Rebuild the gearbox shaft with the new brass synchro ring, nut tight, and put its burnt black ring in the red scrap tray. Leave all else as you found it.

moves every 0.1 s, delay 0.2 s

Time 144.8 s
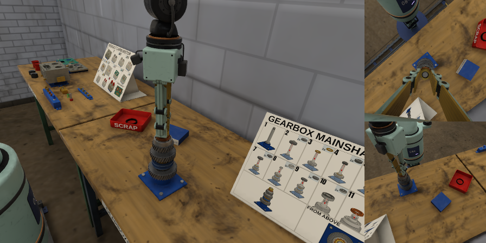C529 R489587394500600500514500599033e428404372

R500500500500541500500
R500500500500542500500
R500500500500542500500
R500500500500542500500
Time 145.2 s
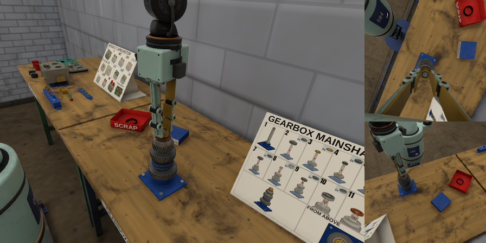C529 R489587394500600500562500579033e428404372

R500500500500542500500
R500500500500542500500
R500500500500541500500
R500500500500542500500
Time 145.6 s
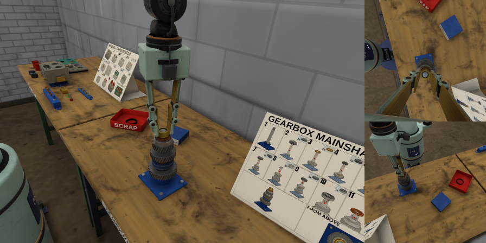C529 R489587394500600500596500528033e428404372

R500500500500542500500
R500500500500542500500
R500500500500542500500
R500500500500542500500
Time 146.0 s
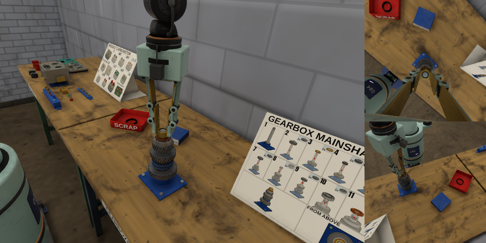C529 R489587394500600500594500467033e428404372

R500500500500541500500
R500500500500542500500
R500500500500542500500
R500500500500542500500
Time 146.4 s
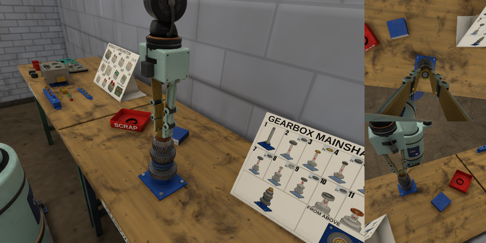C529 R489587394500600500558500418033e428404372

R500500500500542500500
R500500500500542500500
R500500500500541500500
R500500500501541500500
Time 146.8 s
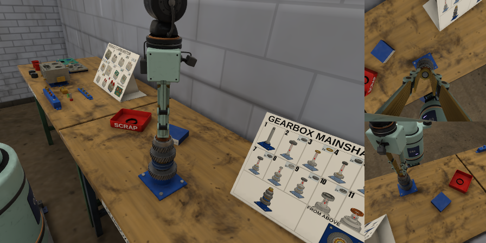C529 R489588394500600500499500400033e428404372

R500500500501542500500
R500500500500542500500
R500500500500542500500
R500500500500542500500
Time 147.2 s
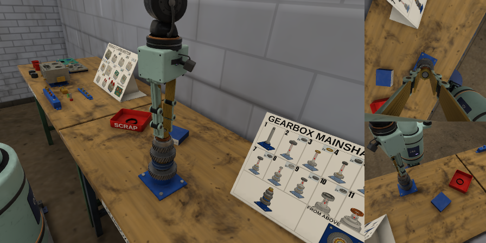C529 R489588394500600500442500419033e429404372

R500500500500542500500
R500500500500542500500
R500500500500542500500
R500500500500542500500
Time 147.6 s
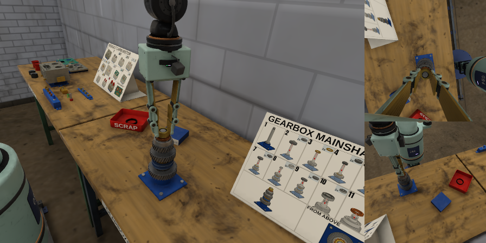C529 R489588394500600500405500468033e429404372

R500500500500542500500
R500500500500542499500
R500500500500541499500
R500500500500531500500
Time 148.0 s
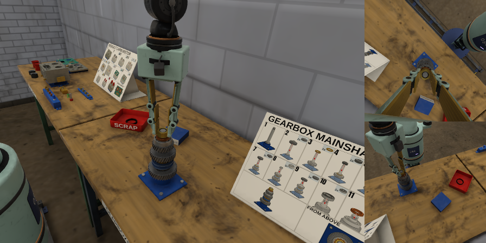C529 R489588394500600500404500529033e429404372

hold
R500500500500503499500
hold
hold
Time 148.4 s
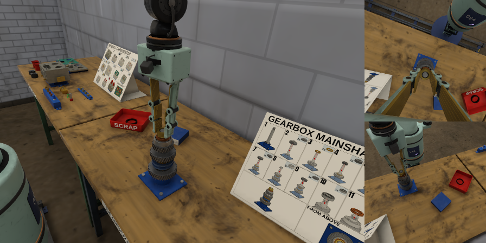C529 R489588394500600500421500561033e429404372

R500500500500500500516
hold
hold
hold
hold
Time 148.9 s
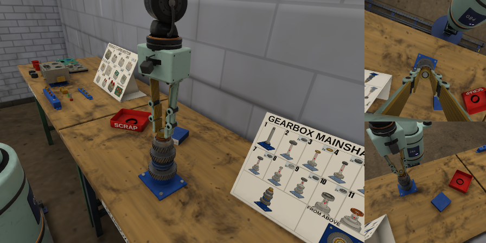C529 R489588394500600500421500561040e429404372

R500500500500489500500
R500500500500472500500
R500500500500461500500
R500500500500458500500
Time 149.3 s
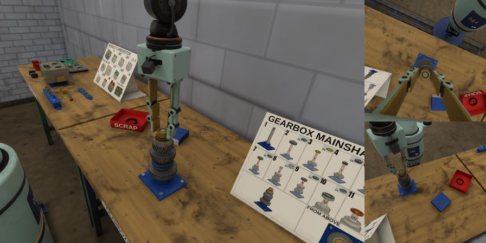C529 R489588394500600500414500552049e429404372

R500500500500458500500
R500500500500459500500
R500500500500459500500
R500500500500458500500
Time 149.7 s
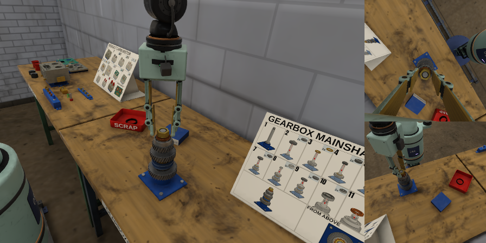C529 R489588394500600500400500492049e429404372

R500500500500458500500
R500500500500458500500
R500500500500458500500
R500500500500458500500
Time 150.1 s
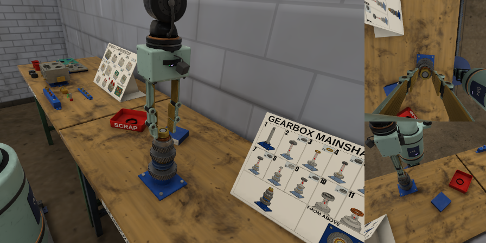C529 R489588394500600500423500436049e428404372

R500500500500459500500
R500500500500459500500
R500500500500458500500
R500500500500458500500
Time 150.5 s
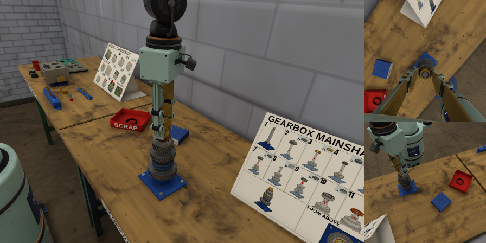C529 R489588394500600500474500403049e428404372

R500500500500458500500
R500500500500458500500
R500500500500458500500
R500500500500459500500
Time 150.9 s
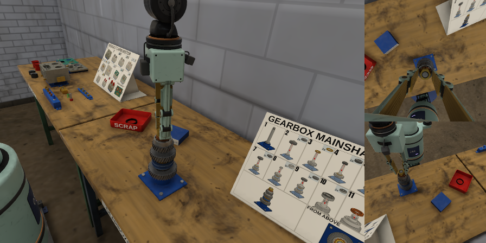C529 R489588394500600500536500407049e428404372

R500501500500459500500
R500500500500458499500
R500500500500458499500
R500500500500458500500
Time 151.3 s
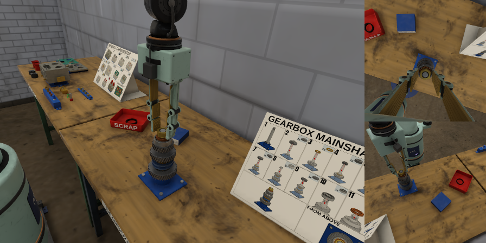C529 R489588394500600500583500444049e429404372

R500500500499459500500
R500500500499459500500
R499500500500458500500
R501501500500458500500
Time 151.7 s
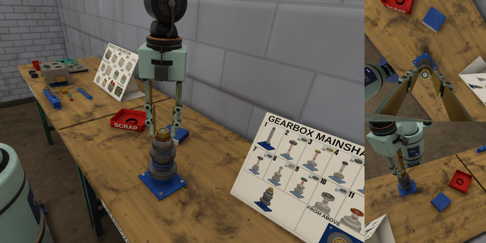C529 R489588394500600500600500503049e429404372

R500500500500458500500
R500499500500458500500
R500500500500458500500
R500500500500459500500
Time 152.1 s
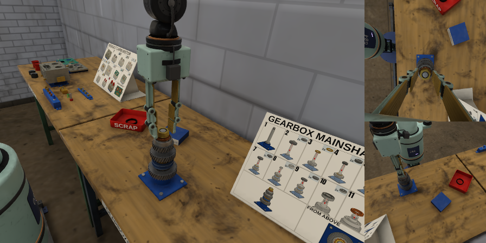C529 R489588394500600500580500561049e429404372

R500500500500459500500
R500500500500459500500
R500500500500472500500
hold
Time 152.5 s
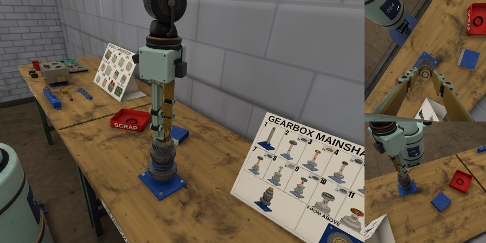C529 R489588394500600500530500595049e429404372

R500500500500498500500
hold
hold
R500500499500501500460
R500500500500501500460
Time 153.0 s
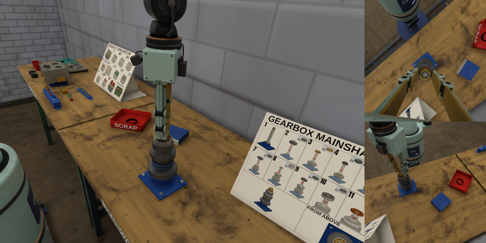C529 R489588394500600500512500599049e429404372

R500500500500500500460
R500500500500500500460
R500500500500500500490
R500500500500500500490
